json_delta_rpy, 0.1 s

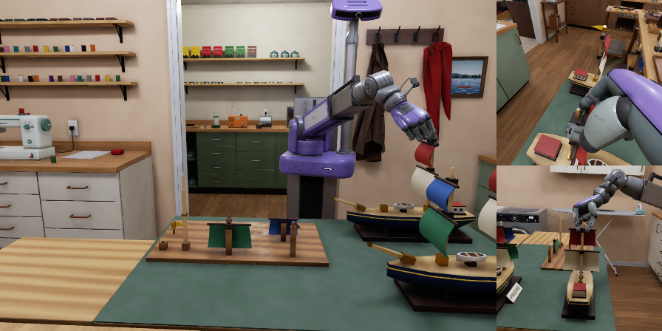R 625 448 280, -18 53 -83, 96 29 -2, 0, tips 16 34 122, 16 63 122, 7 32 70, -8 28 65, -17 31 56. Base. Camera 1688 287 406, -92 -33 -20, -34 94 0

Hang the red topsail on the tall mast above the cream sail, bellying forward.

{"arm": {"grip": 0.02, "thumb": {"thumb_x": 0.0, "thumb_y": -2.3, "thumb_z": 0.0}, "index": {"index_x": 0.1, "index_y": 2.0, "index_z": 0.0}}}
